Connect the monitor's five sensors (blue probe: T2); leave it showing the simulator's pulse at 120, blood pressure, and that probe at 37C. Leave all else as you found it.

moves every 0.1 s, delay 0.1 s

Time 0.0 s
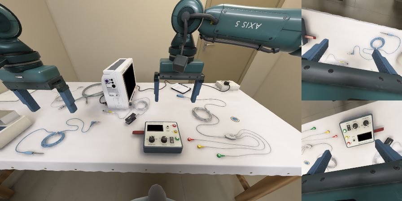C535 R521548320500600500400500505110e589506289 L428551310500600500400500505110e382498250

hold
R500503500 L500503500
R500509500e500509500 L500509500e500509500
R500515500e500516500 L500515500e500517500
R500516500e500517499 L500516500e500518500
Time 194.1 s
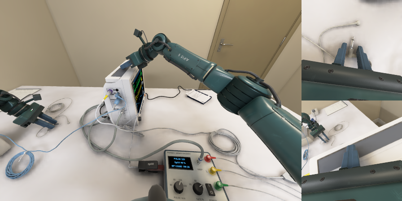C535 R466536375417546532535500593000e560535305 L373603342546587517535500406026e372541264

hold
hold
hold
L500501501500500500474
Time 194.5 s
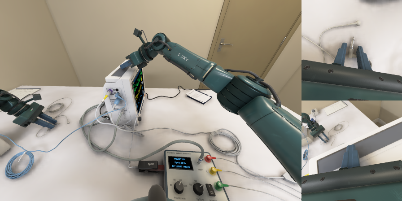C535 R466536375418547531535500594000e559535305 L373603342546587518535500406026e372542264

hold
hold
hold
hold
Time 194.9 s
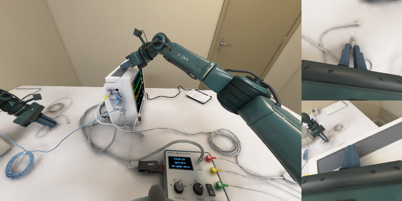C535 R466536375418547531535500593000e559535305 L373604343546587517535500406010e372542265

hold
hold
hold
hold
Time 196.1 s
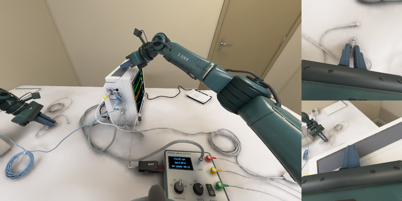C535 R466536375418547531535500593000e559535305 L375595342546587518536500407010e371540262

L526449494500491500500
L536450491501485500500
L542455487501480499500
L546458486500478498500
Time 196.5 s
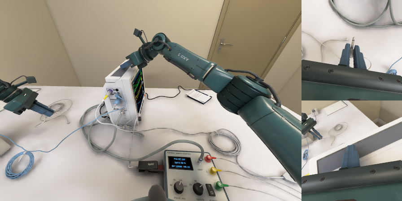C535 R466536375418547531535500594000e559535305 L388577338541587527554501416010e367539250

L547458486500478499500
L547460485500478499500
L548462485501477499500
L550464485501477500500
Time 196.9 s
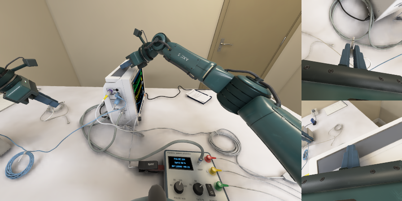C535 R466536375418547531535500594000e559535305 L411558331528587541581502442010e367539246

L551467485501476501500
L552471484501475501500e509474528
L554474484501475502500e515464537
L556477486501475503500e525453545
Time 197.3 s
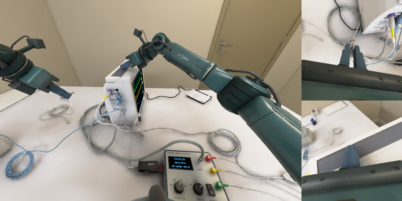C535 R466536375418547531535500594000e559535305 L431547325510587549595506470010e371528258

L557482490501477503500
L558492499501485502500
L558504510500492500500
L544516516
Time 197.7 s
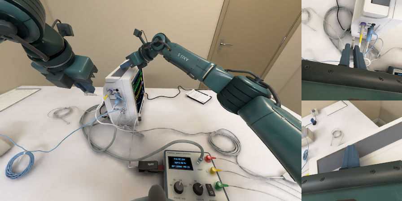C535 R466536375418547531535500593000e559535305 L455542325494586550599511494010e388510279

L529522518
L514523516
L505520513
L501512507
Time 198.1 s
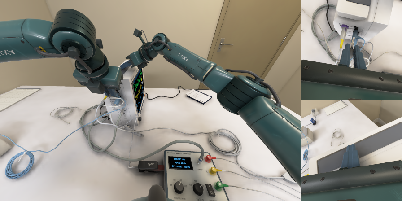C535 R466536375418547531536500593000e559535305 L463551331494586550599510495010e395511286

hold
hold
hold
hold
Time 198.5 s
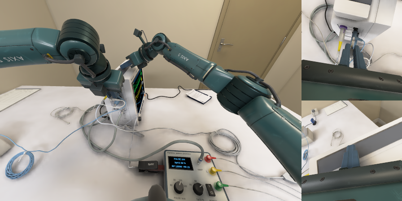C535 R466536375418547531535500593000e559535305 L463553332494586550599510495010e395511287

hold
L500499501
hold
hold
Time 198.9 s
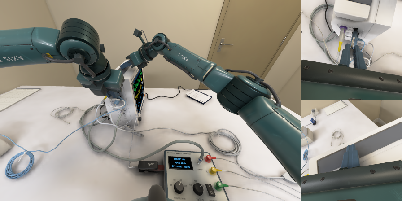C535 R466536375418547531535500593000e559535305 L463552332494586550599510495010e395511287

hold
hold
R500504500 L500500506e501497499
R500507500 L501501512
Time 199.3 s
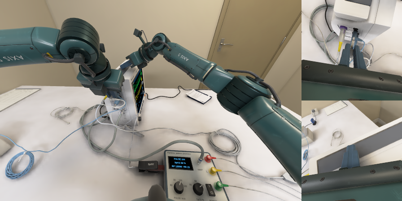C535 R466536375417547532535499593000e560535305 L463552333494586550599510495010e395511287

R501510500 L501501513500501500500
R500513501 L500501510
L500501507
R500514502 L500501506
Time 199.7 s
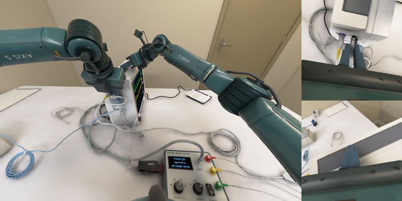C535 R466536375417545532535499593000e560536306 L464552337495586550599510494010e396511288

L500501505
hold
hold
hold
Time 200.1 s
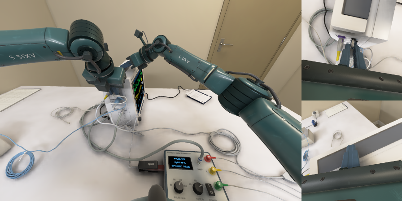C535 R466536375416545532536499593000e561536306 L464552338495586550599510494010e396511288

hold
hold
L500501502
hold
